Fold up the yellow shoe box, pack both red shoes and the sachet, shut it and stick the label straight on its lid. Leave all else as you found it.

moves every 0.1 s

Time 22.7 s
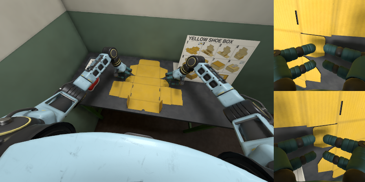C560 R560639348466594506407466515012t519486610i519514609m481514609r481486609e598584271 L478640361534594495407534515011t519514609i519486609m481486609r481514609e425593296

R499505499 L501505499
R499516499 L501515499
R499523498 L502521499
R498523499 L502522499
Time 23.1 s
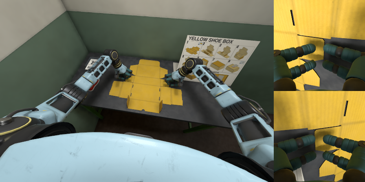C560 R559644348466594506407466515012t519486610i519514609m481514609r481486609e597585271 L479644361534594494407534515011t519514609i519486609m481486609r481514609e426594295

R497517499 L503516499
R496509500 L503510498
R495504500 L504504498
R493501500 L507501498
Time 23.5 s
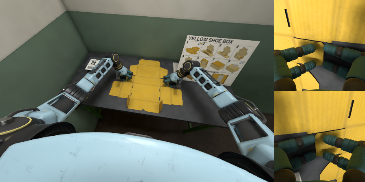C560 R559648349466594506407466515011t519486609i519514609m481514609r481486609e595586271 L480648361533594495407534515011t519514609i519486609m481486609r481513609e427594295

R493500500 L507500498
R495500500t500500499
R496499500t500501500 L504499498
R496497500 L504497498t500499500r500499500
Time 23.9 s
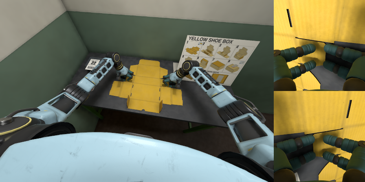C560 R558648349467594506407466515013t519485609i519514609m481514609r481485609e595586272 L481648361533594495407534515012t519515609i519486609m481486609r481515610e428595296

R497494500t500502500 L503495498
R497491499r500502499 L503492499r500498499
R496488499 L504488498t500497499
R495485499t500503499r500503499 L505485498
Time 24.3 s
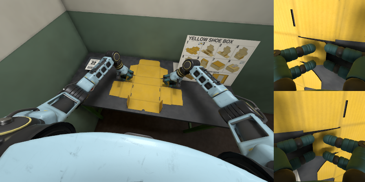C560 R557645349467594506407466515013t519484610i519514609m481514609r481484610e596586271 L481645361533594495407534515013t519516610i519486609m481486609r481516610e428594295

R492483500t500504498 L507482497t500496498r500496498
R489481501r500504498 L510481497
R485480501e499492507 L514480497
R482481502t500505498r500504498 L517481496t500496498r500496498
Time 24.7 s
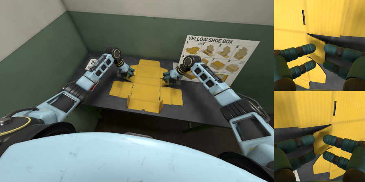C560 R555639350467594506407466515012t519485609i519514609m481514609r481486609e596584273 L483639361533594495407533515012t519514609i519486609m481486609r481514609e428593297

R478483502 L521483496499500498500t500496499
R476486503500500502500 L523486496499500497500
R474489503500500504500 L525489495499500496500
R474492503501500506500r500499502 L525492495499500494500t500500502r500500502
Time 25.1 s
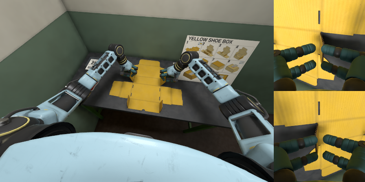C560 R548633351465593506408464515007t519490606i519514609m481514609r481490606e595582276 L490633360536593494408536515007t519510606i519486609m481486609r481510606e431592298

R474495503501500508500t500499502 L526495495499500493500t500501503
R473497503501500508500t500497503r500497503 L526498495499500492500t500503503r500502503
R474501503501500508500r500496503 L526502495499500492500t500504504r500503504
R475506503502500508500t500496504r500495504 L525506495498500491500t500505504r500504504
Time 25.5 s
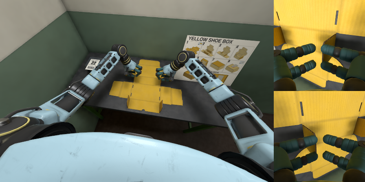C560 R540632352457590507411456514008t519489607i519514609m481514609r481489607e592584277 L499632359543590493411544515007t519510607i519486609m481486609r481510607e434593298

R477512503502500509500t500496504 L523512495498500491500t500505504r500505504
R480517502502500509500t500495504r500495504 L520517496498500491500t500506504r500506504
R483519502501500508500t500495502r500496502 L516520497499500492500t500504502
R486518501501500506500r500500499 L513518497500500494500t500500499r500503501
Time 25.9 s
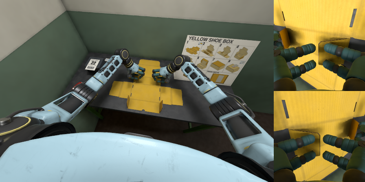C560 R533637353449585508416448513013t519485611i519514609m481514609r481485611e588587276 L505637357551585491416552514013t519515611i519486609m481486609r481515611e437595296

R488518500501500504500 L511518496500499496500
R489518500 L510517496
R491516500t500500499 L509516497500500499500t500499499r500501500
R493514500t500501500 L507514498
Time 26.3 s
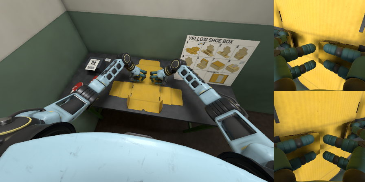C560 R530643353446584508417446513013t518484610i519514609m481514609r481486609e585589276 L509643356554584491417554513011t519514609i519486609m481486609r481516610e440597295

R495511500t500502499 L504511498
L503507499r500499500
R500500499 L500501499
R504493498500501499500 L496493499500500502500r500500501
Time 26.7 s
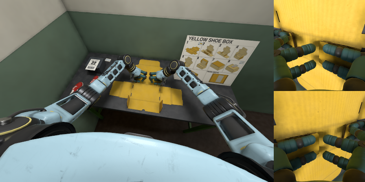C560 R529644353447584508417446513011t518486609i519514609m481514609r481486609e583590277 L509645357554584491417554513010t519513609i519486609m481486609r481514609e441597296

R512480497500501496500 L488480500501500504500
R520465494499500492500 L479464500501500508500r500501501
R528456489498500488500 L470456499502500512500
R534455484497500485500 L462455496502500515500
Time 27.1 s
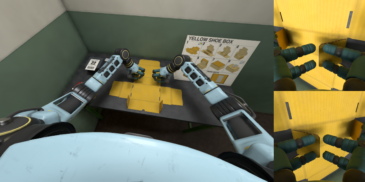C560 R536634351455589508412454514011t518486609i519514609m481514609r481486609e589587276 L502634357545589493412546514011t519514609i519486609m481486609r481514610e437595296

R540463477497500485500 L454464491502500514500
R546476470498500489500 L447476486501500511500r500499500
R551489463498500493500e540490471 L440489481501500507500
R554498459 L436498478
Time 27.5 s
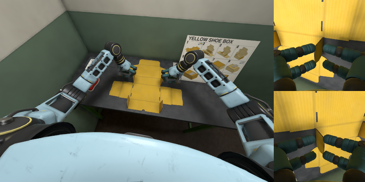C560 R551627342466594507408465515012t518486609i519514609m481514609r481486609e600582270 L485627352535594496408535515011t519514609i519486609m481486609r481514610e425594295

R555505456 L434506476
R555512456 L434512476499501501500
R552519458 L437519477
R548526462499499500500 L442526479
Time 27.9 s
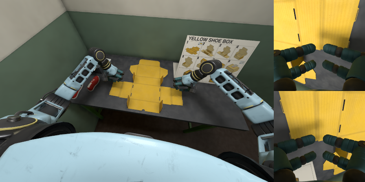C560 R568631329466594506407466515012t518486609i519514609m481514609r481486609e613580255 L464631346535594495407535515011t519514609i519486609m481486609r481514610e409595285

R540528468 L452528482499500501500
R530525476 L464525486
R519518484 L476518490
R510511491
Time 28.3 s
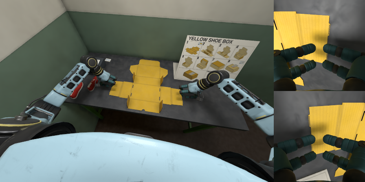C560 R578639322466594506407465515012t518486609i519514609m481514609r481486609e618578246 L453639341534594495407534515011t519514609i519486609m481486609r481514610e401595276

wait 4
L500500499
hold
R499499499
hold
hold
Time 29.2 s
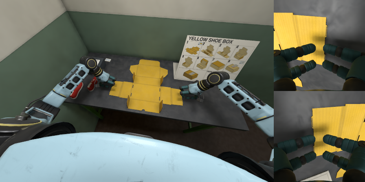C560 R578640321466594505407466515012t518486609i519514609m481514609r481486609e618578245 L452640341534594495407534515011t519514609i519486609m481486609r481514610e400595275

hold
R500510499 L500510499
R499519499 L501520498
R498523499 L502524498
R498520499 L502521498
